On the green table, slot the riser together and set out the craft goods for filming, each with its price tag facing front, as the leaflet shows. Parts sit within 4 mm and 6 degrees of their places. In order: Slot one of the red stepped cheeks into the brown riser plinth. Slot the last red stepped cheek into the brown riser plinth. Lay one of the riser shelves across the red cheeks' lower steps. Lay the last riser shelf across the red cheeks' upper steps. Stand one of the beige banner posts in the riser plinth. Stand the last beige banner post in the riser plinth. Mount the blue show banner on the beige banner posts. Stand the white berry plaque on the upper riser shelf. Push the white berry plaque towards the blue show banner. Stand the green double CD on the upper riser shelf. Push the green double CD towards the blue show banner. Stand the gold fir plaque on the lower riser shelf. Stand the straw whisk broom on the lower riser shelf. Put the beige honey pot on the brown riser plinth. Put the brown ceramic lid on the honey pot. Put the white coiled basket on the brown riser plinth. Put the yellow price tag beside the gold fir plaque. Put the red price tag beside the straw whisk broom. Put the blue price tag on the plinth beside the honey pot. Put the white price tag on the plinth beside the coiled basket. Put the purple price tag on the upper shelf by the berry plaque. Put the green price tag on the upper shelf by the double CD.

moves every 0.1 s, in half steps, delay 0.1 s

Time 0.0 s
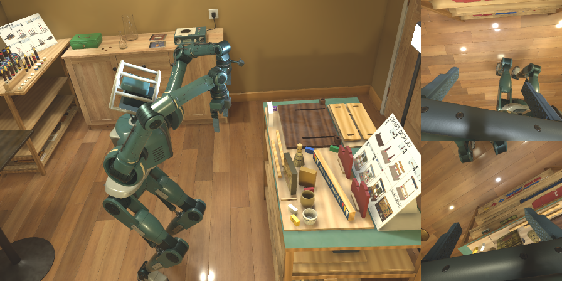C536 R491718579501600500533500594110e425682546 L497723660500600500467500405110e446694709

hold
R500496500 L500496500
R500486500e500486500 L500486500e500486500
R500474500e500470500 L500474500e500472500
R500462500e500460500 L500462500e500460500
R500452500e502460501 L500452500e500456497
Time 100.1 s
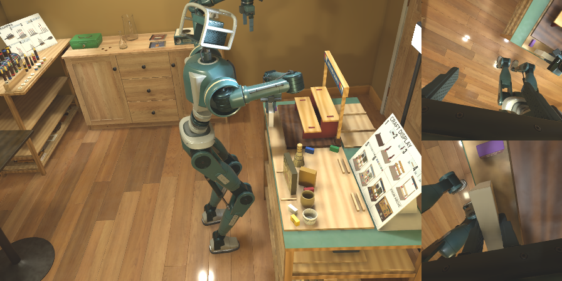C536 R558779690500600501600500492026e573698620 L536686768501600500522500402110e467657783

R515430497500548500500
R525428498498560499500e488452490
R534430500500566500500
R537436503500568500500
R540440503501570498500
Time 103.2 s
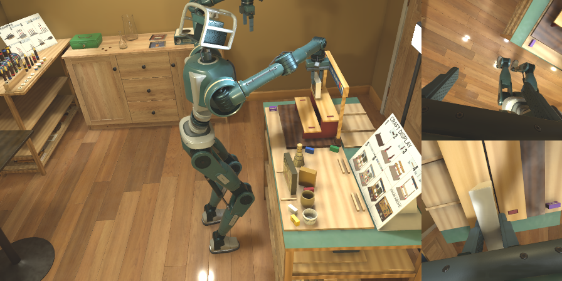C536 R617741692504600500400504504026e567683634 L536686768501600500522500402110e467657784

R500516497
R500518497
R500514500500500500510
R500506500501500498506
hold
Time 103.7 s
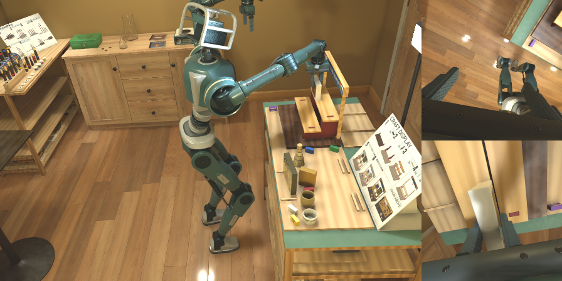C536 R618744691504600500400504504034e567684633 L536686768501600500522500402110e467657784

R500500500
hold
hold
hold
R499478502
R497454500
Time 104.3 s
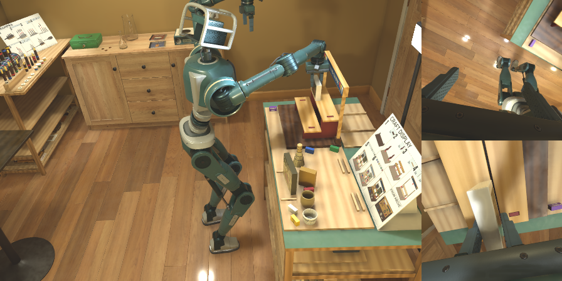C536 R618744691504600501400504504032e567684633 L536686768501600500522500402110e467657784

R497446500500498500500
R496452499500494497500
R489456501498478490500
R480456499496462483534
R469466500493450478500
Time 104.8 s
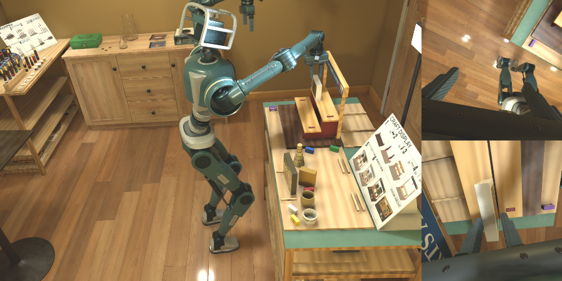C536 R616731692509600500401509493032e565678632 L536686768501600500522500402110e467657784

R465482501490444475500e477452465
R466500503485442474500
R467510501482442474500
R472520502481444476500
R475530502478444476500
